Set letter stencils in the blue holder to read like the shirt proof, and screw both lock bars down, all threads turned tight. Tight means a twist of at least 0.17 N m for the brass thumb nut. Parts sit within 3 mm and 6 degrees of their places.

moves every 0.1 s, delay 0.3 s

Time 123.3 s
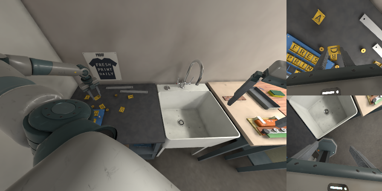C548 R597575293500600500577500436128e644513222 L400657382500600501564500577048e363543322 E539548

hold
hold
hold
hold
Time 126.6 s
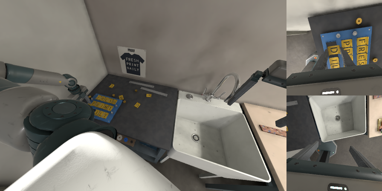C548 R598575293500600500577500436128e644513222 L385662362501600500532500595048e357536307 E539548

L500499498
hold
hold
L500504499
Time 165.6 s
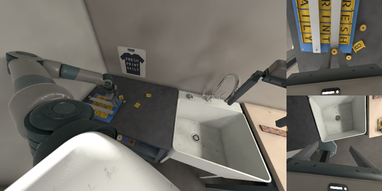C548 R597574293500600500577500436128e644513222 L441666370500600500521500598022e375554340 E539548

L500501498500573500500
L500501498500572500500
L500501498500573500500
L500501498500572500500
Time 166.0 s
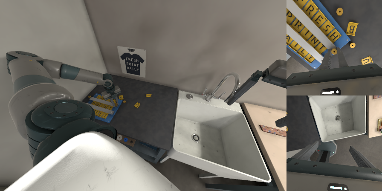C548 R597574293500600500577500436128e644513222 L441666370500600500585500553022e375554340 E539548

L500501498500573500500
L500501498500572500500
L500501498500573500500
L500501498500572500500
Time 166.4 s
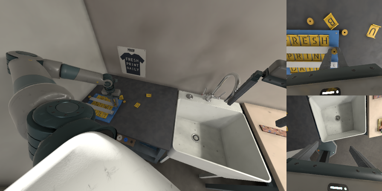C548 R597574293500600500577500436128e644513222 L441666370500600500596500473022e375554340 E539548

L500501498500573500500
L500501498500572500500
L500501498500573500500
L500501498500573500500
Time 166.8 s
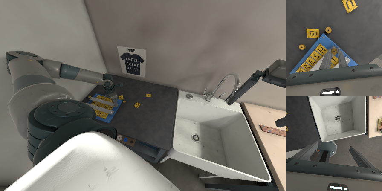C548 R597574293500600500577500436128e644513222 L441666370500600500545500411022e375554340 E539548

L500501498500573500500
L500501499500572500500
L500501499500572500500
L500501499500572500500
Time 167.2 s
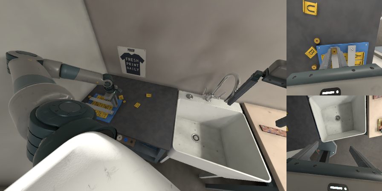C548 R597574293500600500577500436128e644513222 L441666370500600500465500406022e375554340 E539548

L500501499500573500500
L500501499500573500500
L500500499500573500500
L500500499501568500500
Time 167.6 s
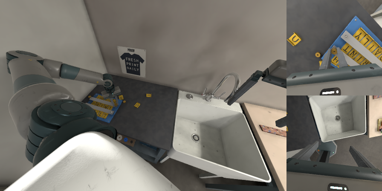C548 R597574293500600500577500436128e644513222 L441667370500600500407500462022e375554340 E539548

L500500499501549500500
L500501499500523500513
L500500499500489500500
L500500499500461500500
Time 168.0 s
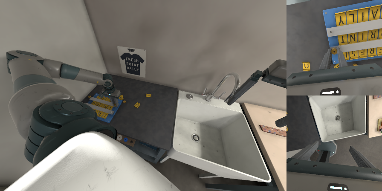C548 R597574293500600500577500436128e644513222 L441667370500600500409500542022e375554340 E539548

L501499499501442500500
L501499498501435500500
L500499498500433500500
L500499498500432500500
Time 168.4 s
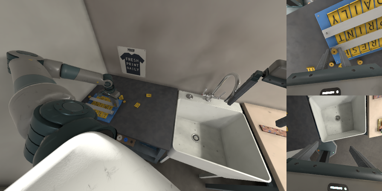C548 R597574293500600500577500436128e644513222 L441667370500600500411500546035e375554340 E539548

L500499499500432500500
L500499499500432500500
L500498499500432500500
L500498499500432500500
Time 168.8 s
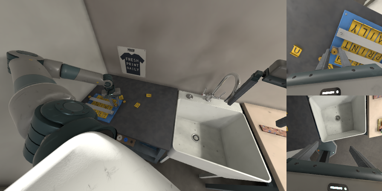C548 R597574293500600500577500436128e644513222 L441667370500600500404500472035e375554340 E539548

L500498499500432500500
L500499498500432500500
L500499498501432500500
L500499498501433500500
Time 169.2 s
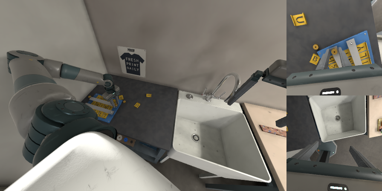C548 R597574293500600500577500436128e644513222 L441667370500600500452500412035e375554340 E539548

L500499499501433500500
L500499499500432500500
L500499499500432500500
L500499499500432500500
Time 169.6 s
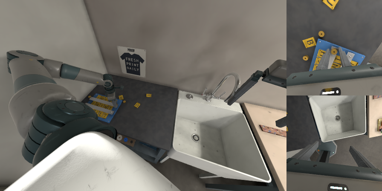C548 R597574293500600500577500436128e644513222 L441667370500600500528500404035e375554340 E539548

L500499498500432500500
L500499498500432500500
L500499499501432500500
L501499499501433500500
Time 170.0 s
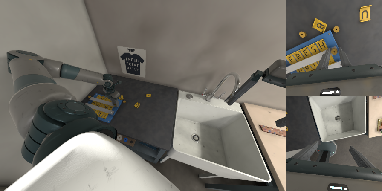C548 R597574293500600500577500436128e644513222 L441667370500600500587500452035e376554340 E539548

L501499499501433500500e501502501
L500499499500432500500
L500499498500432500500
L500498499500432500500
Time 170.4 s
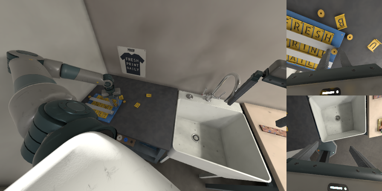C548 R597574293500600500577500436128e644513222 L441667370500600500596500527035e375553340 E539548

L500498498500432500500
L500499499500436500500
L500499498500454500500
L500499499500475500500
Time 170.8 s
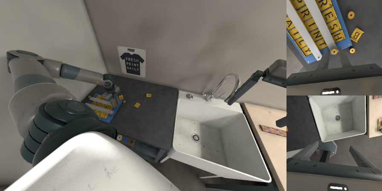C548 R597574293500600500577500436128e644513222 L441667370500600500549500587035e375553340 E539548

hold
L500499499500498500480
hold
hold
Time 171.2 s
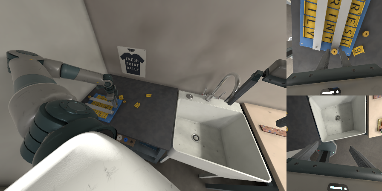C548 R597574293500600500577500436128e644513222 L441667370500600500493500600035e375553340 E539548

hold
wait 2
L500499498500523500490
L500499498500546500500
L500499498500564500500
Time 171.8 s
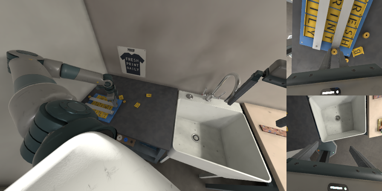C548 R597574293500600500577500436128e644513222 L441667370500600500491500600023e375553340 E539548

L500499498500570500500
L500499498500571500500
L500499498500572500500
L500499498500572500500
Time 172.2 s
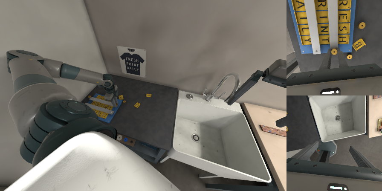C548 R597574293500600500577500436128e644513222 L441667370500600500530500595023e376553340 E539548

L500499498500572500500
L500498498500572500500
L500498498500572500500
L500498498500572500500
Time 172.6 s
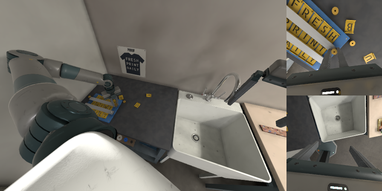C548 R597574293500600500577500436128e644513222 L441667370500600500591500542023e375553340 E539548

L500498498500572500500
L500498498500572500500
L500498498500572500500
L500498498500571500500
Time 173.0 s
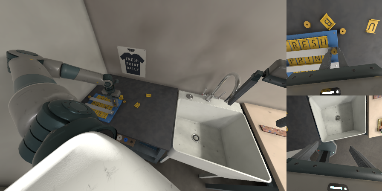C548 R597574293500600500577500436128e644513221 L441667370500600500592500462023e375553340 E539548

L500498498500571500500
L500498498500572500500
L500498498500572500500
L500498498500572500500
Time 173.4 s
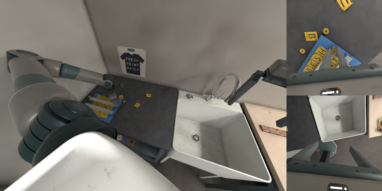C548 R597574293500600500577500436128e644513221 L441667370500600500534500406023e376553340 E539548

L500498499500572500500
L500498499500572500500
L500498499500572500500
L500498499500572500500
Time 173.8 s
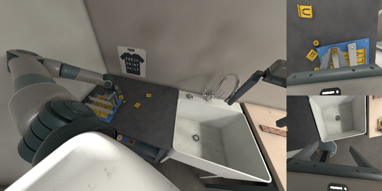C548 R597574293500600500577500436128e644513221 L441667370500600500454500411023e376553340 E539548

L500498499500572500500
L500498499500572500500
L500498499500571500500
L500498499500571500500
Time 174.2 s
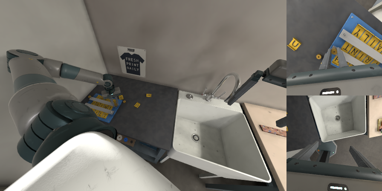C548 R597574293500600500577500436128e644513222 L441667370500600500403500474023e376553341 E539548

L500498499500568500500
L500498499500549500500
L500498499500523500512
L500498499500486500500
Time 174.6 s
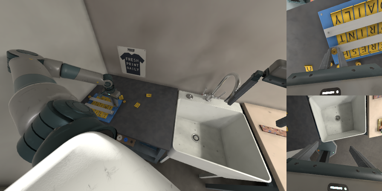C548 R597574293500600500577500436128e644513222 L441667370500600500415500553023e376553341 E539548

L500498498500457500500
L500499498500438500500
L501499498500431500500
L501499498500429500500
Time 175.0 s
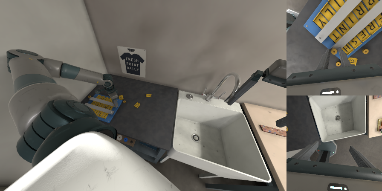C548 R597574293500600500577500436128e644513222 L441667370500600500440500580035e376553341 E539548

L501499498500429500500
L500499498500429500500
L500499499500428500500
L500499499500428500500
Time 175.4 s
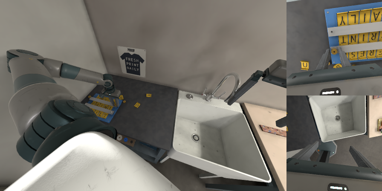C548 R597574293500600500577500436128e644513222 L441667370500600500402500518035e376553341 E539548

L500499499500428500500
L500499498500428500500
L500498498501428500500
L500498498501429500500
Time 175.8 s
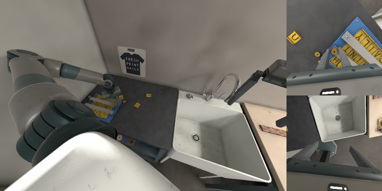C548 R597574293500600500577500436128e644513222 L441667370500600500420500440035e376553341 E539548

L500498499501429500500
L500499499500429500500
L500499499500428500500
L500499499500428500500
